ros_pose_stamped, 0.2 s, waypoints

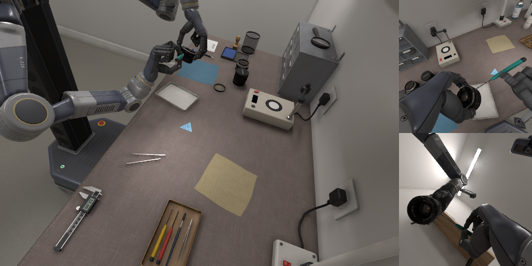R 492 11 226, 88 39 27, -41 36 84, 0, tips 18 36 107, 19 54 108, 7 46 63, -10 43 56, -22 42 51. L 476 109 186, -23 -35 -91, -97 1 24, 55, tips 16 -14 125, 24 -83 125, 6 -84 125, -10 -43 55, -22 -42 51. Camera 685 -605 596, -8 65 -75, 94 30 16
right_pose: {position: {x: 0.4920, y: 0.0111, z: 0.2263}, orientation: {x: 0.189, y: 0.575, z: 0.535, w: 0.589}}
right_gripper: {position: 0.0000}
right_thumb: {thumb_x: 0.0182, thumb_y: 0.0356, thumb_z: 0.1068}
right_index: {index_x: 0.0188, index_y: 0.0540, index_z: 0.1078}
right_middle: {middle_x: 0.0068, middle_y: 0.0455, middle_z: 0.0630}
right_ring: {ring_x: -0.0098, ring_y: 0.0428, ring_z: 0.0560}
right_little: {little_x: -0.0222, little_y: 0.0416, little_z: 0.0511}
left_pose: {position: {x: 0.4757, y: 0.1087, z: 0.1864}, orientation: {x: 0.704, y: -0.677, z: 0.039, w: 0.211}}
left_gripper: {position: 0.0548}
left_thumb: {thumb_x: 0.0155, thumb_y: -0.0139, thumb_z: 0.1246}
left_index: {index_x: 0.0241, index_y: -0.0833, index_z: 0.1254}
left_middle: {middle_x: 0.0065, middle_y: -0.0842, middle_z: 0.1251}
left_ring: {ring_x: -0.0100, ring_y: -0.0433, ring_z: 0.0554}
left_little: {little_x: -0.0219, little_y: -0.0418, little_z: 0.0507}

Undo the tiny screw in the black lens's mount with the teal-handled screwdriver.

right_pose: {position: {x: 0.4924, y: 0.0122, z: 0.2286}, orientation: {x: 0.191, y: 0.573, z: 0.535, w: 0.591}}
right_gripper: {position: 0.0006}
right_thumb: {thumb_x: 0.0201, thumb_y: 0.0437, thumb_z: 0.1029}
right_index: {index_x: 0.0210, index_y: 0.0459, index_z: 0.1027}
right_middle: {middle_x: 0.0068, middle_y: 0.0456, middle_z: 0.0630}
right_ring: {ring_x: -0.0099, ring_y: 0.0431, ring_z: 0.0565}
right_little: {little_x: -0.0219, little_y: 0.0416, little_z: 0.0511}
left_pose: {position: {x: 0.4755, y: 0.1081, z: 0.1874}, orientation: {x: 0.703, y: -0.677, z: 0.040, w: 0.211}}
left_gripper: {position: 0.0403}
left_thumb: {thumb_x: 0.0200, thumb_y: -0.0549, thumb_z: 0.1115}
left_index: {index_x: 0.0221, index_y: -0.0615, index_z: 0.1213}
left_middle: {middle_x: 0.0057, middle_y: -0.0621, middle_z: 0.1200}
left_ring: {ring_x: -0.0102, ring_y: -0.0436, ring_z: 0.0552}
left_little: {little_x: -0.0215, little_y: -0.0418, little_z: 0.0507}
